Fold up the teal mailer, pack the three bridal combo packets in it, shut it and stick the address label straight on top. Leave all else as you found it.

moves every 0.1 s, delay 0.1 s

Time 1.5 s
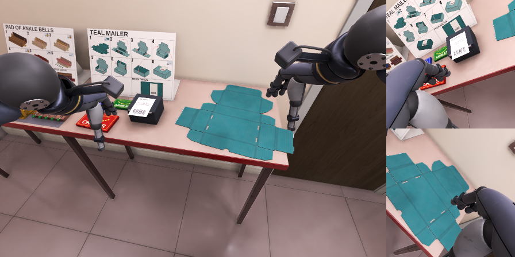C546 R551570337500600500492500600096t515488623i521606624m504606625r487607622l472604602e624554289 L446582333500600500508500400096t515512623i521394624m504394625r487393622l472396602e376559281 E495546

hold
R500497500 L500497500
R500491500e500491500 L500491500e500491500
R500485500e500484500 L500485500e500484500
R500484500e500483499 L500484500e500483499
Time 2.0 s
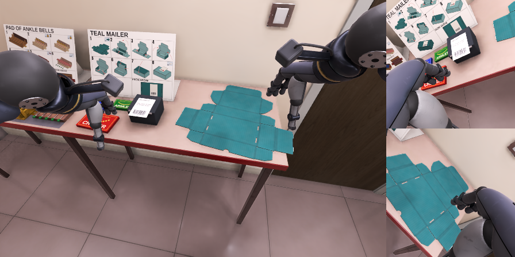C546 R551570337500600500492500600096t515488623i521606624m504606625r487607622l472604602e624555289 L446582333500600500508500400096t515512623i521394624m504394625r487393622l472396602e376560281 E495546

R500491499e500492500 L500491499
Re500497500
hold
hold
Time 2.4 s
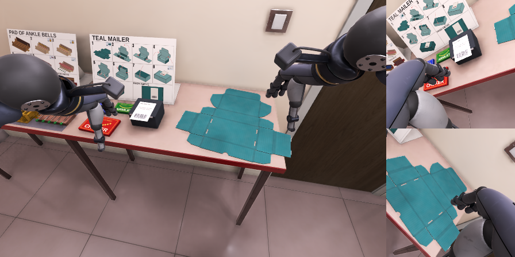C546 R551570337500600500492500600096t515488623i521606624m504606625r487607622l472604602e624554289 L446582333500600500508500400096t515512623i521394624m504394625r487393622l472396602e376559281 E495546

hold
hold
L500500500500501500500
L501502500499503500500
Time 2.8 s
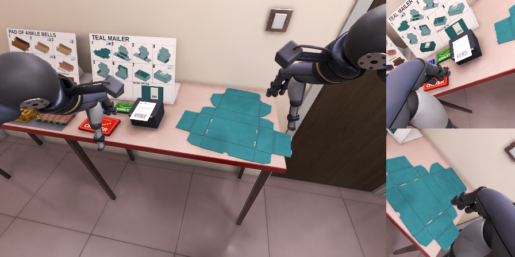C546 R551570337500600500492500600096t515488623i521606624m504606625r487607622l472604602e624554289 L446582333500600500508500400096t515512623i521394624m504394625r487393622l472396602e376559281 E495546

L503505499498506500500e500509499
L504509499497511501500e501516499
L505512499496515501500e503522499
L506514498496518501500e505526499
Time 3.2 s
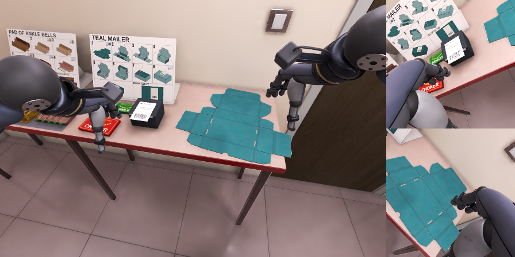C546 R551570337500600500492500600096t515488623i521606624m504606625r487607622l472604602e624554289 L448585333499600497496496400096t515512623i521394624m504394625r487393622l472396602e376562281 E495546

L506516498497520500500e504530495
L504517499498521499500e503533491
L501518499498522499500e504534489
L498520499499522498500e505535486
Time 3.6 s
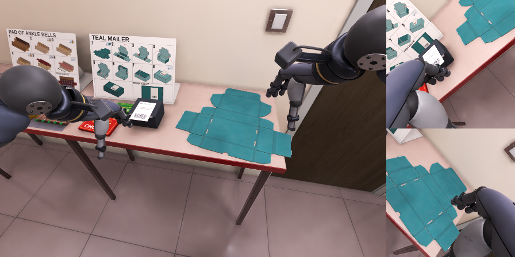C546 R551570337500600500492500600096t515488623i521606624m504606625r487607622l472604602e624554289 L450592332498600493467492406096t515512623i521394624m504394625r487393622l472396602e378575279 E495546

L496521499501520498500e505534483
L494520499503518498500e505532481
L493519499503516498500e505528481
L491517499503514499500e505524482
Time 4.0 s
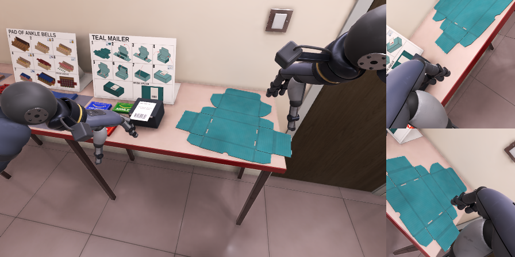C546 R551570337500600500492500600096t515488623i521606624m504606625r487607622l472604602e624554289 L448600332499600495441495419096t515512623i521394624m504394625r487393622l472396602e380589272 E495546

L491515499503511499500e504519483
L493512499503508499500e503515486
L495509500502505500500e502510491
L497504500501503500500e501505495
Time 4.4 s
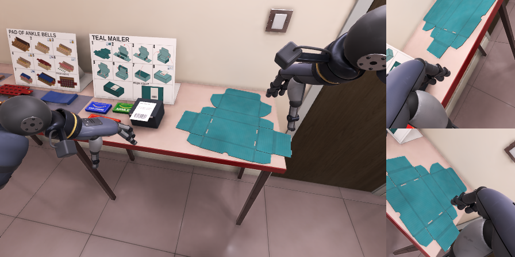C546 R551570337500600500492500600096t515488623i521606624m504606625r487607622l472604602e624554289 L445606331500600499430499429096t515512623i521394624m504394625r487393622l472396602e382598265 E495546

L499501500
hold
hold
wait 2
R499500500500500501500
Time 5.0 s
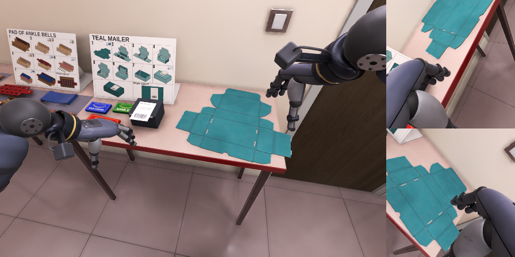C546 R551570337500600500492500600096t515488623i521606624m504606625r487607622l472604602e624554289 L444607332500600500429500430096t515512623i521394624m504394625r487393622l472396602e382599264 E495546

R497502499500499502500
R494503498499498504500
R491505497498498506500
R488506496498498507500
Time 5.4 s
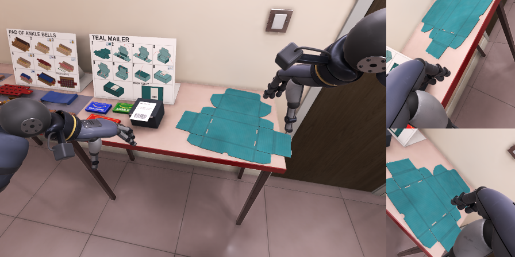C546 R549571337496600499490501600096t515488623i521606624m504606625r487607622l472604602e624554289 L444607332500600500429500430096t515512623i521394624m504394625r487393622l472396602e382599264 E495546

R486507495498497509500e504502494
R483507493497497512500e506500491
R480507491496497514500e506501491
R478506490495497515500e506503492
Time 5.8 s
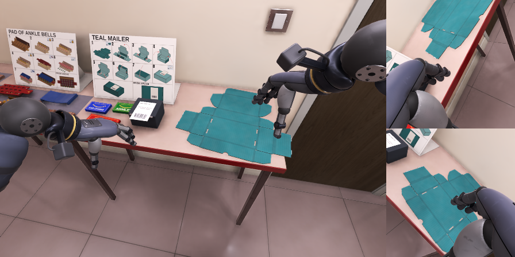C546 R542574334481598495486503599096t515488623i521606624m504606625r487607622l472604602e625555286 L444607332500600500429500430096t515512623i521394624m504394625r487393622l472396602e382599264 E495546

R477505489495497517500e506503490
R475504486494497520500e506504488
R475502484492497522500e506504487
R475498483491498523500e508503486
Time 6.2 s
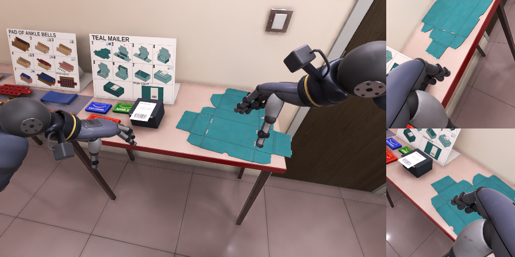C546 R531576329457589485480507598096t515488623i521606624m504606625r487607622l472604602e628556282 L444607332500600500429500430096t515512623i521394624m504394625r487393622l472396602e382599264 E495546

R475494483490500525500e507502486
R475490483488501528500e505502486
R476486485485503530500e505503487
R478481487483504531500e506504488
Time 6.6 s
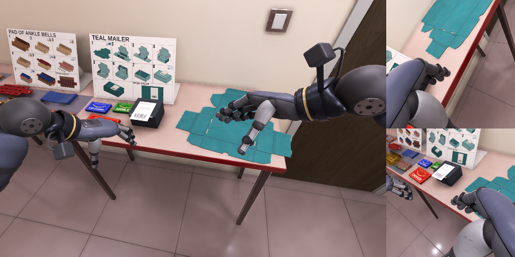C546 R519572321427563473476514596096t515488623i521606624m504606625r487607622l472604602e630558277 L444607332500600500429500430096t515512623i521394624m504394625r487393622l472396602e382599264 E495546

R481477490480506533500e505504489
R484474496475508536500e503504492
R489471503470509538500e500505496
R494471511465510540500
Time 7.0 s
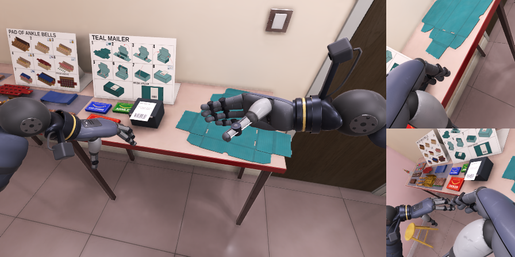C546 R510560318405510469474533591096t515488623i521606624m504606625r487607622l472604602e632559273 L444607332500600500429500430096t515512623i521394624m504394625r487393622l472396602e382599264 E495546

R500475521459512542500
R507482532454513543500
R514492541449513545500
R520506548446513547500e491522511
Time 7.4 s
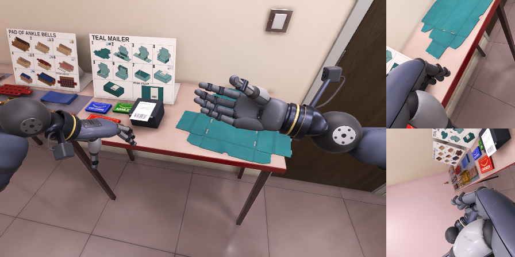C546 R512548330418442502457563565096t515488623i521606624m504606625r487607622l472604602e631563274 L444607332500600500429500430096t515512623i521394624m504394625r487393622l472396602e382599264 E495546

R525521551445515548500e489521513
R529533550445516550500e488521513
R531544546445517551500
R531549538447519552500
